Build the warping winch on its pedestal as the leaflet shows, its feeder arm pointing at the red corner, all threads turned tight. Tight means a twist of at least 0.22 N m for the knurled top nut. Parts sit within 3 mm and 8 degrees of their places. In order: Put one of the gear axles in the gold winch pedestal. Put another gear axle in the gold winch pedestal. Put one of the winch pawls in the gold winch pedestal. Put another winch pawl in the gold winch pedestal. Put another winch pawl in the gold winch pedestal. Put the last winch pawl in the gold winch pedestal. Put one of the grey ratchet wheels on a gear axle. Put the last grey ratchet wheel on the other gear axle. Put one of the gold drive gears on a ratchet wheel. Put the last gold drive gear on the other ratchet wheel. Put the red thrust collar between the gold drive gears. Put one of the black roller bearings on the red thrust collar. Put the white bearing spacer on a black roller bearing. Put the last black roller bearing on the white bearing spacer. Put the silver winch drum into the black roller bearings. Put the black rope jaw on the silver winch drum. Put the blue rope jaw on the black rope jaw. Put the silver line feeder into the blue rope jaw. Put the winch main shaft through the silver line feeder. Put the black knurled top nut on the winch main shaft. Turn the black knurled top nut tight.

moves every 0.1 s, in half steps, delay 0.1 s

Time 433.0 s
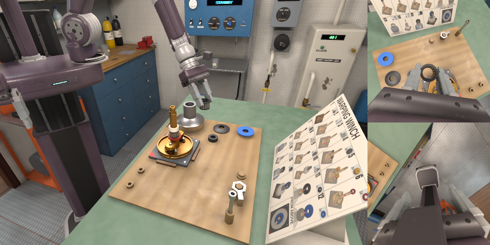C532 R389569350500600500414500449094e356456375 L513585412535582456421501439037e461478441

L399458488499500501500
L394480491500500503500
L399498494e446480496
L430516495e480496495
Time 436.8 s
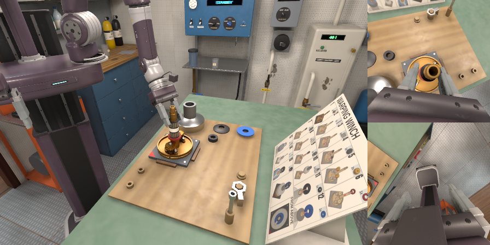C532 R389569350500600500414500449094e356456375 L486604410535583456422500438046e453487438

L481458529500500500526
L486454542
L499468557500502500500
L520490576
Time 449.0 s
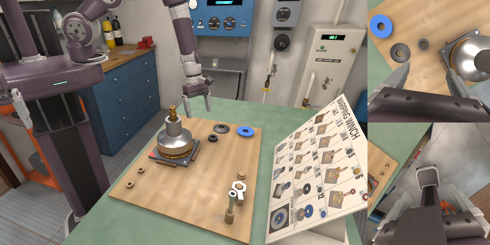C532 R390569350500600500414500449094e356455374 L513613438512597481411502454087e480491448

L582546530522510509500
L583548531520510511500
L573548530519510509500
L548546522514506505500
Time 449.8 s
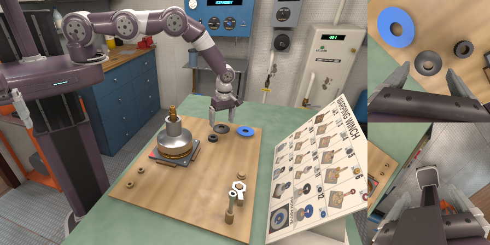C532 R390569350500600500414500449094e356455374 L538631446500600499407499464087e489522446

hold
L500514500
L501528499
L500530500
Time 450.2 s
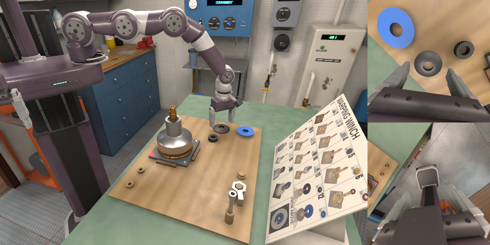C532 R389569350500600500414500449094e356455374 L538632446500600499407500464087e489523446

L499520501
L497510500
L497504500
hold
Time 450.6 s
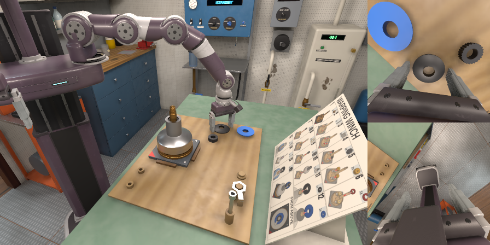C532 R390569350500600500414500449094e356455374 L538637446500600499407500464087e489529446

hold
L497496500500500500460
L497496500500500500460
L497498500500500500460
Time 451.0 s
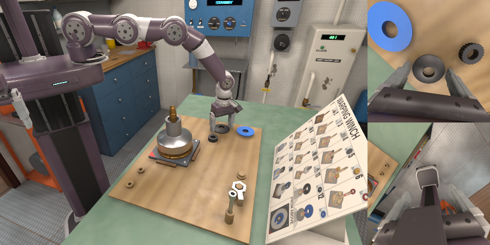C532 R390569350500600500414500449094e356455374 L538637446500600499407500464073e489529446

L497498500500500500490
L497498500500500500490
L497498500500502500490
hold
L496498502500500500500
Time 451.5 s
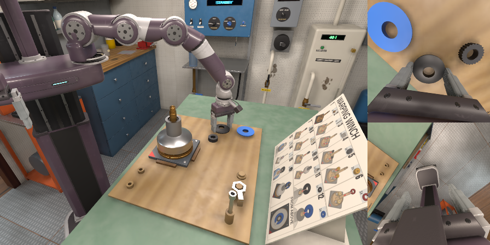C532 R389569350500600500414500449094e356455374 L538638446500600500406500465073e489529446

hold
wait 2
L496474499
L490450496
L475430485
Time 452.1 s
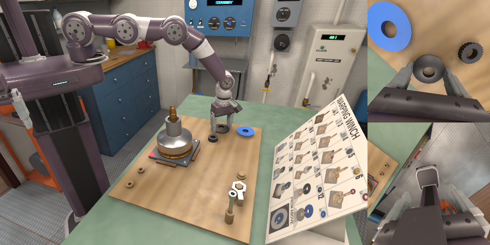C532 R390569350500600500414500449094e356455374 L538636446500600500407500464073e489528446

L455422475
L444414467500502500500
L439414463
L436416463500502503500
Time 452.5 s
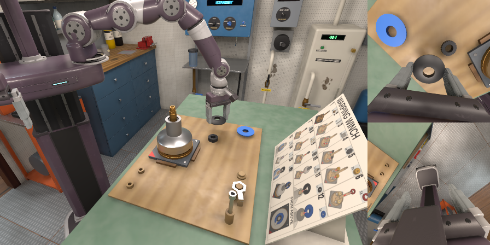C532 R389569350500600500414500449094e356455374 L531621441501600500406501465073e487507443

L438416464
L438416464
L438414461500502503500
L436416463
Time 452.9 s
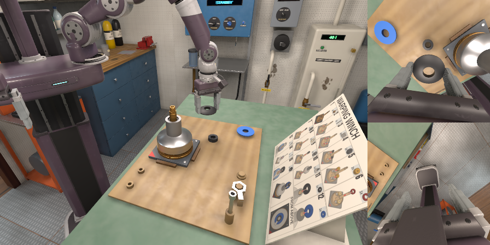C532 R390569350500600500414500449094e356455374 L518604434501600500406501466073e479487438

L435418461499502501500
L433426457499502501500
L427438452
L419458444500502503500
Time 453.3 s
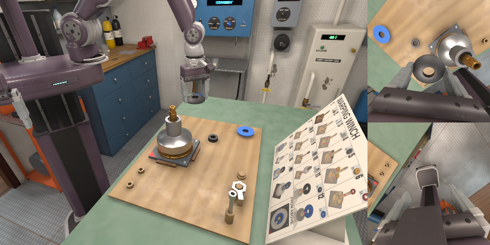C532 R389569350500600500414500449094e356455374 L505587425501600500406501467073e467471433

L417480439
L430504446499502501500
L448520459
L468532476
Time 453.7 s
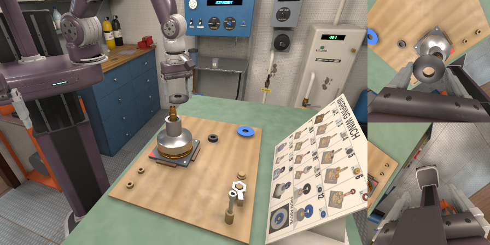C532 R389569350500600500414500449094e357455374 L490583414500600500405501468073e458464426

L484536491
L496524499
hold
hold
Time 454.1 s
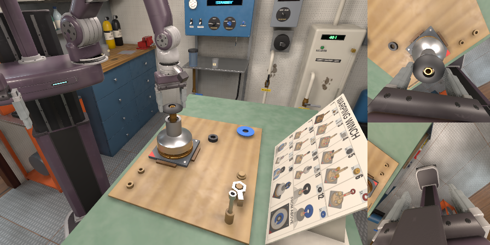C532 R390569350500600500414500449094e356455374 L486590410500600500405500468073e460467422

hold
hold
hold
L497500500
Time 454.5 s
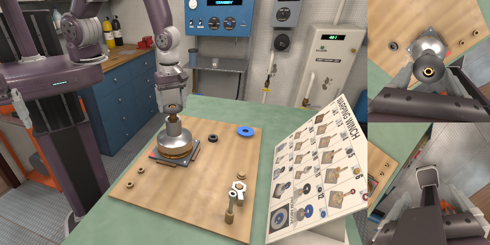C532 R389569350500600500414500449094e356455374 L486589410500600500405500468073e460467422

L497502500
L497504500
L497504500
L497506500499500499500
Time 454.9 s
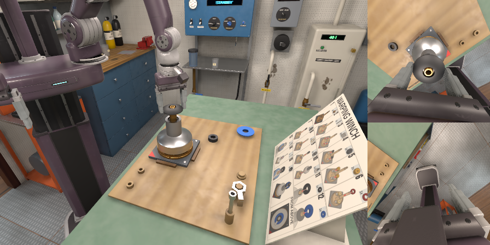C532 R390569350500600500414500449094e356455374 L486590410500600500405500468073e460468422

L497508500
hold
hold
hold
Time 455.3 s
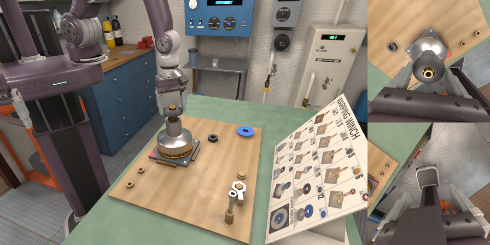C532 R390569350500600500414500449094e356455374 L486592410500600499405500468073e462469421

L496514502
L496530502
L499530501
L497522500
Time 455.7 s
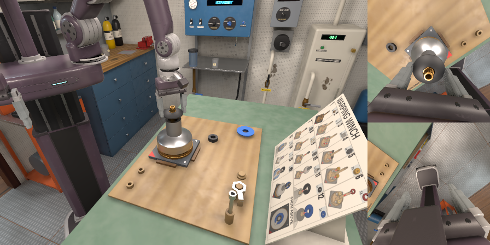C532 R389569350500600500414500449094e356455374 L486595410501600499405500468073e464472421

L497514500
L496508502
hold
L497500500
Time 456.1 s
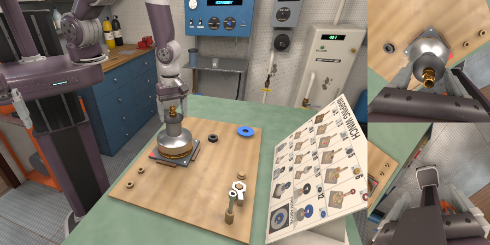C532 R390569350500600500414500449094e356455374 L486599410500600499405500468073e466475420

hold
hold
L497498500500500500510
hold
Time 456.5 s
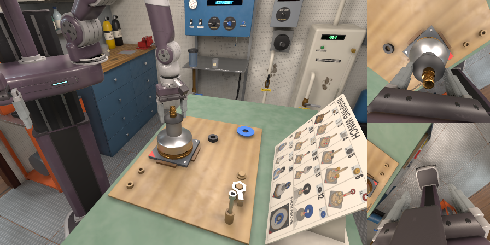C532 R390569350500600500414500449094e356455374 L486600410500600499405500468073e466475420

hold
hold
L496494504
L492478514
L490458529500500500505
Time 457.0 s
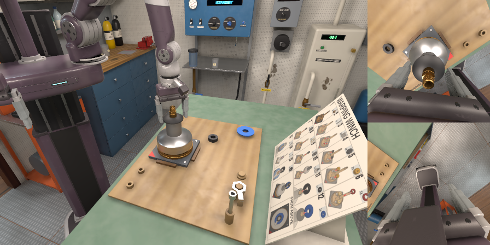C532 R390569350500600500414500449094e356455374 L486599410500600499405500468083e466475420

L494448541499498499500
L505446551496496496500
L531452561493490490500
L556466569490484488500
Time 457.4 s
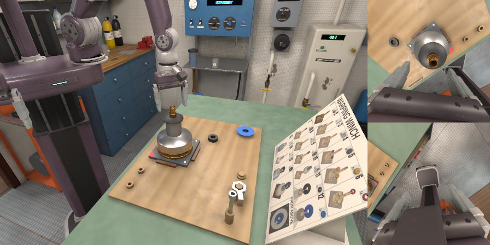C532 R389569350500600500414500449094e356455374 L486590418502600497406501467088e461467428

L579494559488480486500
L593520540487480485500
L599542523484480485500
L597552513484482485500e558564526
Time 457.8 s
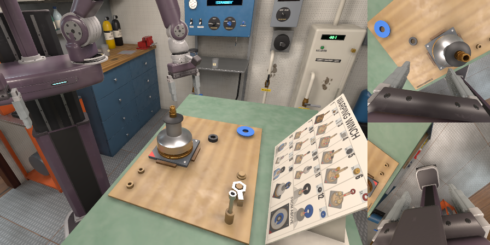C532 R389569350500600500414500449094e356455374 L501588430512599489411506455088e464468439

L597554511484482485500e557572523
L598552509484482485500e552574521
L599552510484482485500
L599552510484482485500
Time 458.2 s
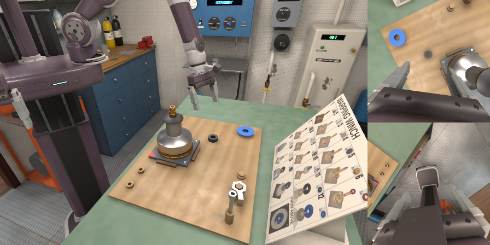C532 R390569350500600500414500449094e356455374 L521600432522596480418507443088e476482444

L598552509481482485500
L598554509481482485500
L598554512483482486500
L597552511481482488500
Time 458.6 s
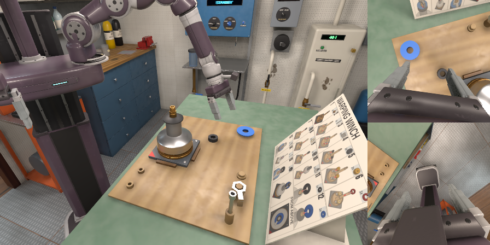C532 R390569350500600500414500449094e356455374 L541612434532590472427505432088e484501449

L592550509481484488500
L582548508484486488500
L554544506490490490500
L527536503493494493500
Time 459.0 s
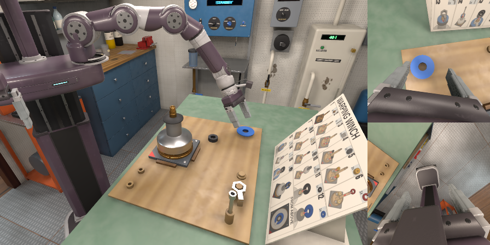C532 R390569350500600500414500449094e356455374 L561624436541584466435501424088e489523452

L507520501
L500506500
hold
hold
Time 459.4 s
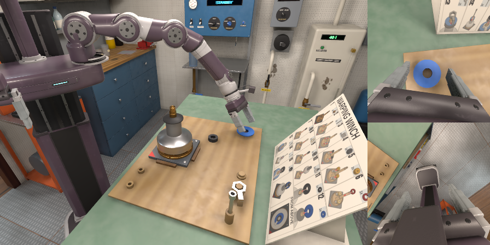C532 R389569350500600500414500449094e356455374 L564629436544582464437500422088e488533453

L497514500
L497528500
L497528500
L497518500
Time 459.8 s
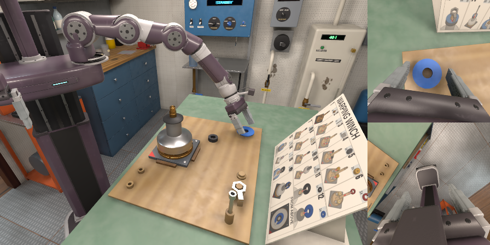C532 R389569350500600500414500449094e356455374 L564632436544582464437500422088e488536452

L496510502
L496504502
hold
L497498500
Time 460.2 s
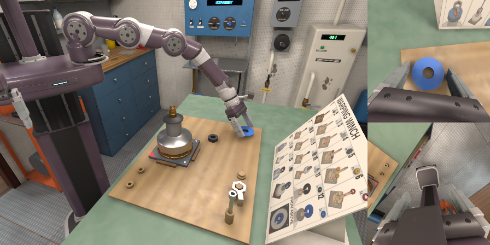C532 R389569350500600500414500449094e356455374 L564635436545582464437500422088e487540452

L497498500500500500460
L497498500500500500460
L497496500500500500460
L497496500500500500490
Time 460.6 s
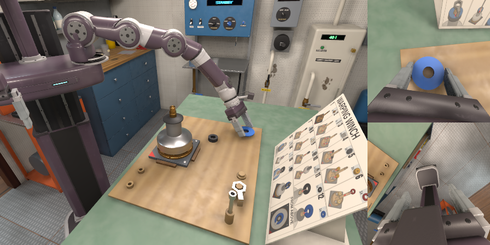C532 R390569350500600500414500449094e356455374 L564636436544582464437500422072e487541452

L497496500500500500490
L496496502500500500490
hold
hold
L497496500
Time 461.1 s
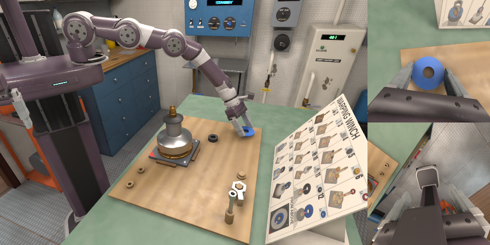C532 R390569350500600500414500449094e356455374 L564636436544582464437500422072e487541452

hold
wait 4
L494494500
hold
hold
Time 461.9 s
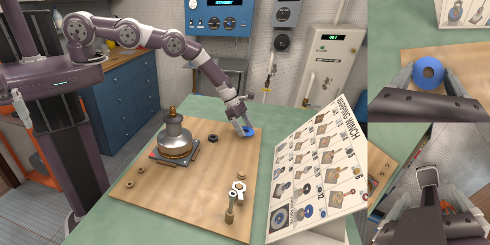C532 R390569350500600500414500449094e356455374 L564635436544582464437500422072e487540452

hold
L493472499
L486446498
L460430490500504500500
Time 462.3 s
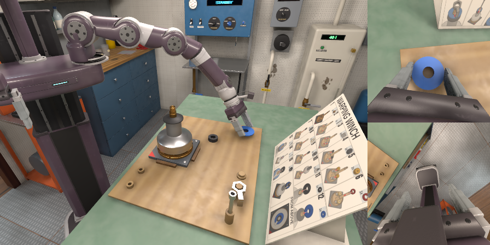C532 R390569350500600500414500449094e356455374 L564634436544582464437500422072e488538452

L427426481500506500500
L410422476500508500500
L406422475500510503500
L406424475500510503500
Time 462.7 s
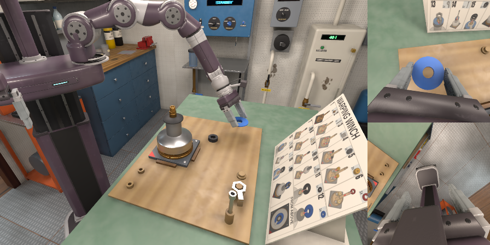C532 R390569350500600500414500449094e356455374 L552619433544582463435501424072e487514451

L406424475500508503500
L407424474499508501500
L407426474499510501500
L406426475499510501500
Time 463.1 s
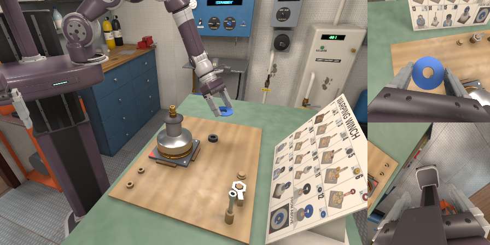C532 R390569350500600500414500449094e356455374 L534603428542582462431501427072e478493449

Re499500499 L406426475499508501500e447416489
L407428474499508501500
L406432472500510503500
L401446463499510504500
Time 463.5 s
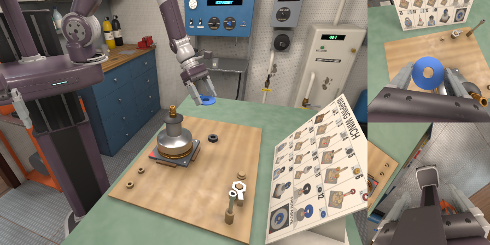C532 R389569350500600500414500449094e356455374 L515588424540582459427501431072e466475447

L398460454499508501500
L398478446499508501500
L406494445499508501500
L433514460499506501500
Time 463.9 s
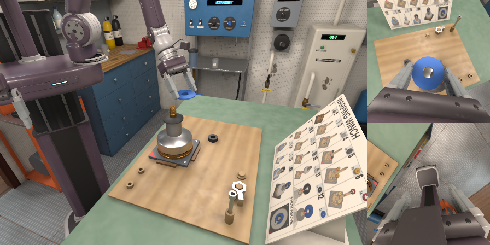C532 R389569350500600500414500449094e356455374 L495579415537583457424501435072e452465442

L464526480499504501500
L486520495
hold
hold
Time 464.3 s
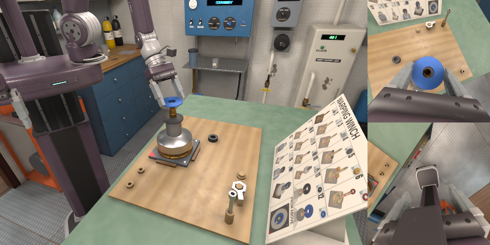C532 R389569350500600500414500449094e356455375 L486583410535583456422500438072e450467438

hold
L494508500
L496518502
L496522502
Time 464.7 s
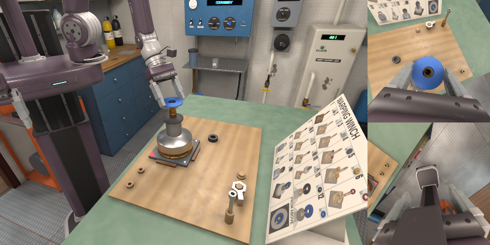C532 R389569350500600500414500449094e356455375 L486584410535583456422499438072e451468438

L499520501
L497516500
L497512500
L496506502
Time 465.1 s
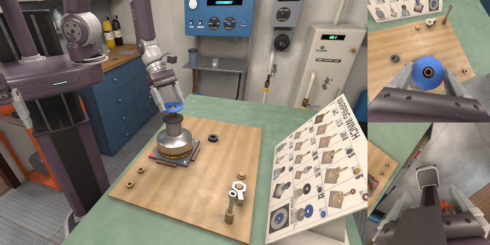C532 R390569350500600500414500449094e356455375 L486589410535583456422499438072e454472438

hold
L497498500
hold
L497500500
L497508500
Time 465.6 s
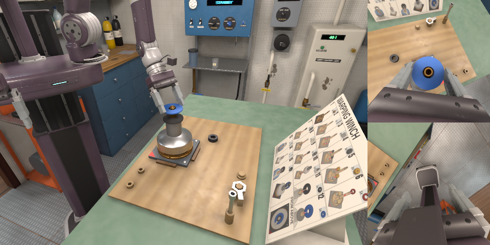C532 R389569350500600500414500449094e356455374 L486590410535583456422499438072e455473438

L497518500
L497520500
L497514503
L497506500
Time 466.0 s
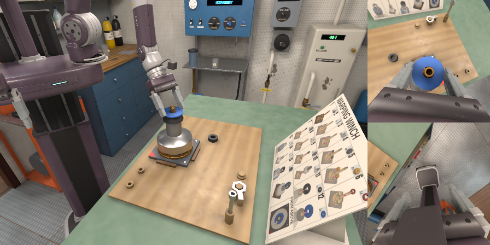C532 R390569350500600500414500449094e356455375 L486594410535583456422499438072e457476437

L497500500
hold
hold
L497498500500500500511
hold
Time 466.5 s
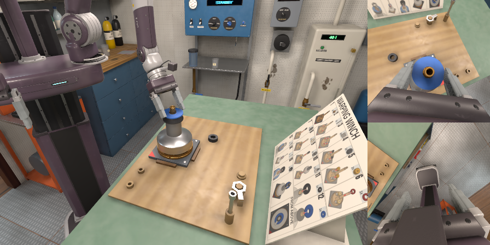C532 R389569350500600500414500449094e356455374 L486594410535583456422499438072e457477437

hold
hold
L492486506
L484468518
L487452520500500500469
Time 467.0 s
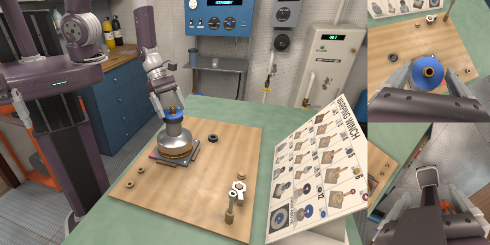C532 R390569350500600500414500449094e356455374 L485594410534583456422499438083e457476438

L499446513
L528452493501500501500
L561464469506502503500
L583480449506502503500
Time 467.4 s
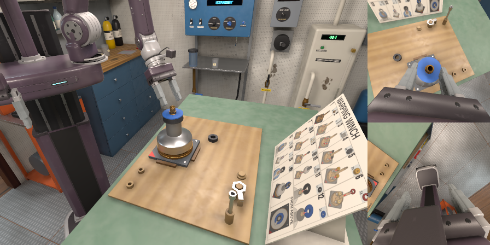C532 R389569350500600500414500449094e356455374 L487584412535583456422499438052e451468440

L588490440504500504500
L584504436504498504500
L575518434503500503500
L564536431504500501500
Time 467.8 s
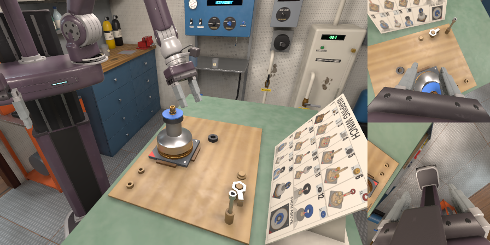C532 R390569350500600500414500449094e356455375 L505582400532586460422500438052e458468431

L555550429504500501500
L548558427503500503500
L545560428503500503500
L544562429503500503500
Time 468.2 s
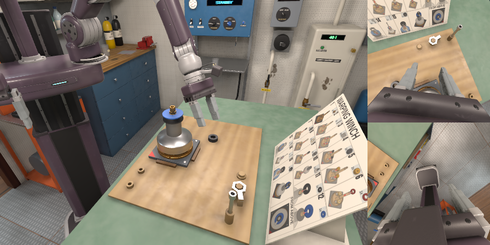C532 R390569350500600500414500449094e356455375 L517593385529588463422500438052e469480420

L544564429504500501500
L544564429503500503500
L545562428503500503500
L544560432504500501500
